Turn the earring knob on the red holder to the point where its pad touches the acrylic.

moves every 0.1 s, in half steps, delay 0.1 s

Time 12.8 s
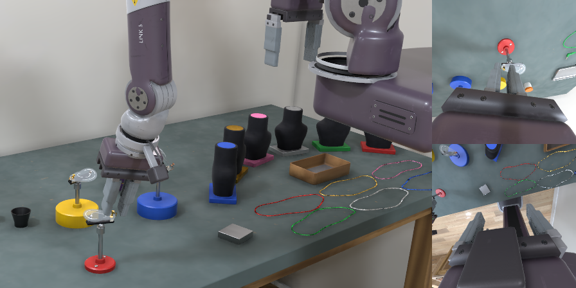C519 R543570593500600499579501562094e590461582 L468627534475595518413487452018e487502523

L502498501527398481500
L503498499529398482500
L503498499529398482500
L503498499527398479500
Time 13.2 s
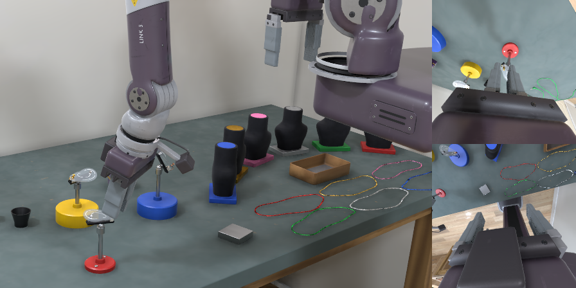C519 R543570593500600499579501562094e590461582 L468627534475595518473511404018e486502523

L502496501527400479500
L504498501527400481500
L502498501527398481500
L503498499527398481500
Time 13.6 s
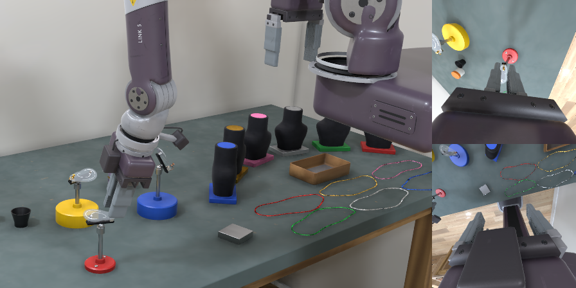C519 R543570593500600499579501562094e590461582 L468627534476595518549528418018e485502523

L503498499527398481500
L504498499527398481500
L502498501529398482500
L502498501529398482500
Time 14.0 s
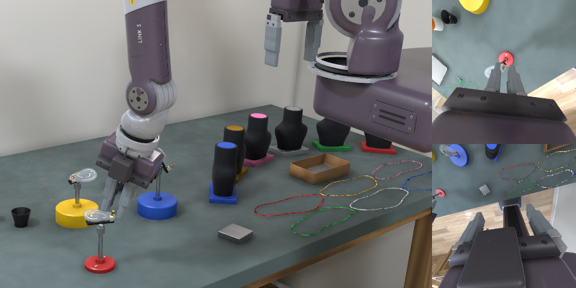C519 R543570593500600499579501562094e590461582 L468627534476595518596526494018e484502523

L503498499527402481500
L503496499519428487500
L504498499511456493500
L502498501506478495500
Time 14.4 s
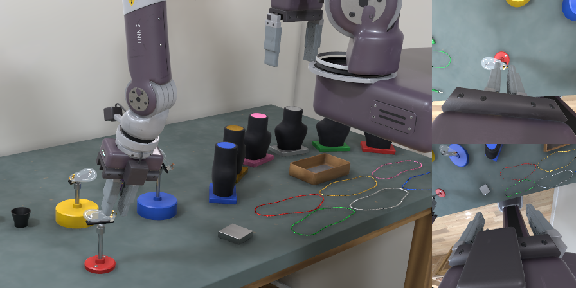C519 R543570593500600499579501562094e590461582 L468627534475595518586513549018e484502523

hold
hold
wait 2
L502498501500500500497
hold
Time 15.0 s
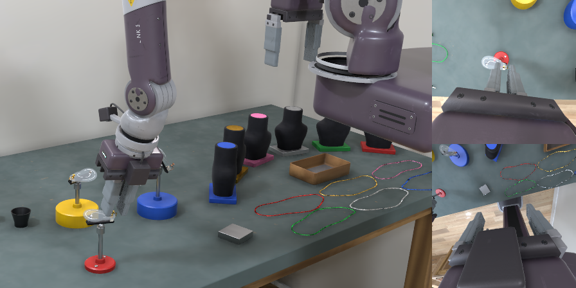C519 R543570593500600499579501562094e590461582 L468627534476595518585512552018e484502523

L502498501499500502497
hold
L503498499500500500497
hold
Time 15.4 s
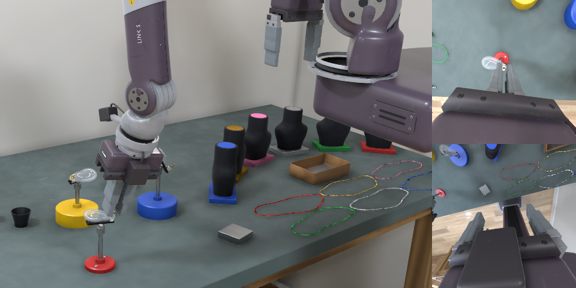C519 R543570593500600499579501562094e590461582 L468627534475595518585512552008e484502524

L503498499500500500497
hold
L502498501499506502500
L502498501492530506500
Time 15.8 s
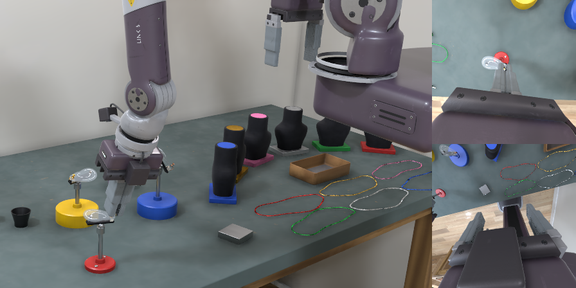C519 R543570593500600499579501562094e590461582 L468627534476595518585512552005e484502523

L502498501484558512500
L502498501478580516507
L502498501476596517500
L502498501475602519500
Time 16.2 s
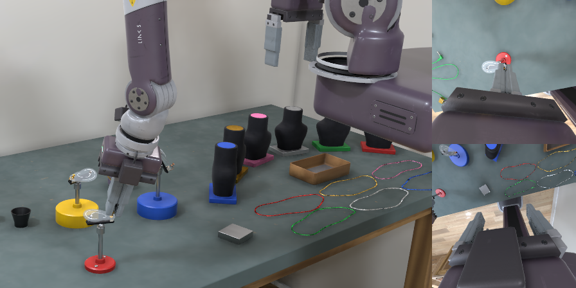C519 R543570593500600499579501562094e590461582 L468627534475595517597523513005e484502524

L503498499473602521500
L503498499473602521500
L502498501473602519500
L502498501473604519500
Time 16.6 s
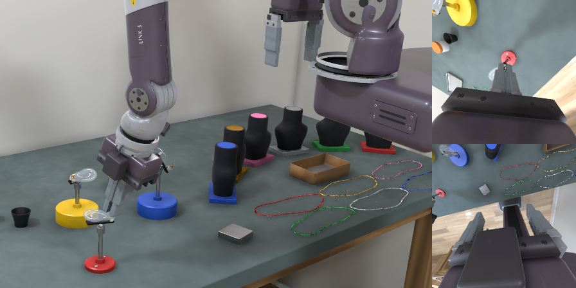C519 R543570594500600499579501562094e590461582 L468627534475595518565530430005e485503523

L502498501473604521500
L502498501473602521500
L502498501473602519500
L503498499473602519500
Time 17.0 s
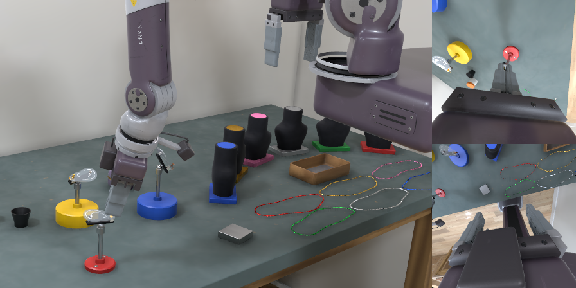C519 R543570593500600499579501562094e590461582 L468627534475595518490516402005e486503523

L503498499473602521500
L503498499473602521500
L503498499473602521500
L503498499473602521500
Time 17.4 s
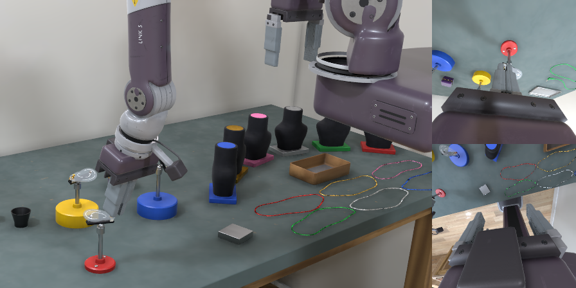C519 R543570594500600499579501562094e590461582 L468627534476595518422492438005e488503522

L502498501473598521500
L502498501478580516500
Re501500498 L502498501486556510513e497500501
L503498499492530506500
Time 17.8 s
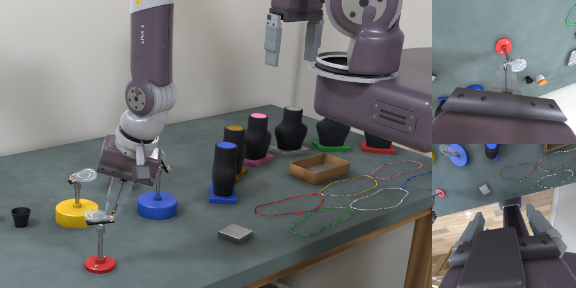C519 R543570593500600499579501562094e590461582 L468627534476595518403476497005e490503523

hold
hold
L504496501502492501500
L504498501510464495500
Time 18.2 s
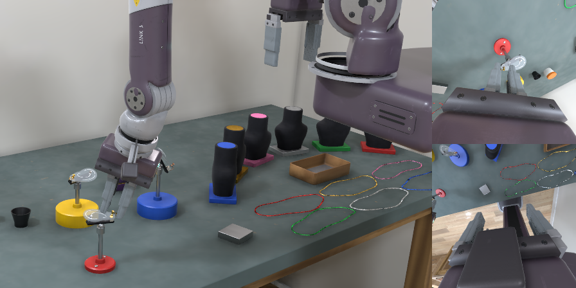C519 R543570593500600499579501562094e590461582 L468627534476595518404474510018e489503523

L503498499519432487500
L503498499524410483500
L502498501527400481500
L502498501527398479500
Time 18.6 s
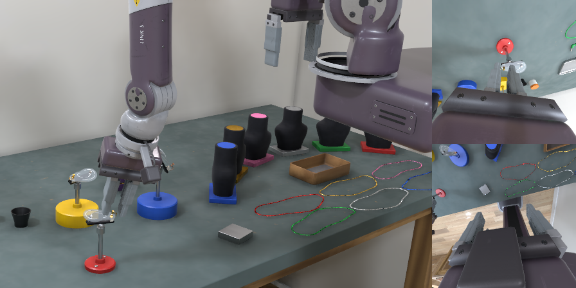C519 R543570593500600499579501562094e590461582 L468627534475595518408483464018e488503523

L503498499527398479500
L504498499527398481500
L502498501527396481500
L503498499527396479500
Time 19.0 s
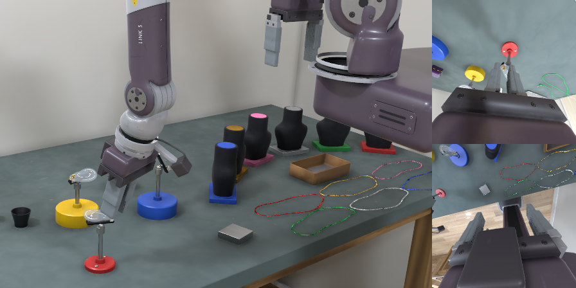C519 R543570593500600499579501562094e590461582 L468627534475595518461507408018e487503523

L503498499529398482500
L503498499529398482500
L502498501527398481500
L502498501527398479500
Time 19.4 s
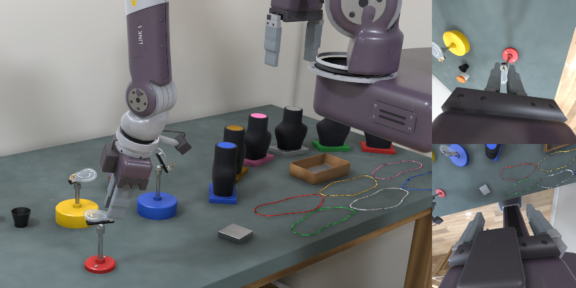C519 R543570593500600499579501562094e590461582 L468627534475595518539527412018e486503523

L504498501529398480500
L504498499527396481500
L503496499527396481500
L503498499527398481500
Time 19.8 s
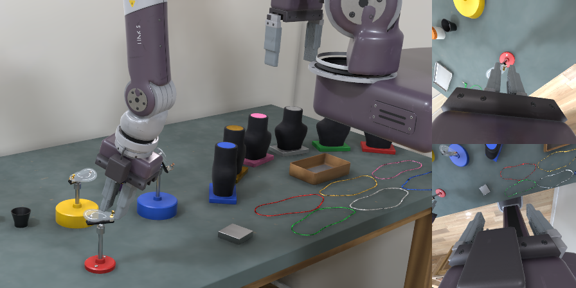C519 R543570593500600499579501562094e590461582 L468627534476595518592529473018e485503523

L502498501527402481500
L502498501521426486500
L503498499513454493500
L503498499505478497500
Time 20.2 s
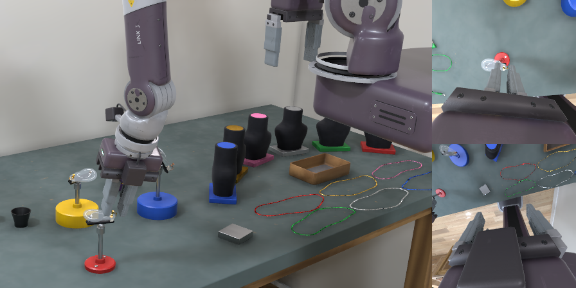C519 R543570593500600499579501562094e590461582 L468627534476595518589514543018e484503523

hold
hold
hold
L504498499500502500497
L504498499500500500497
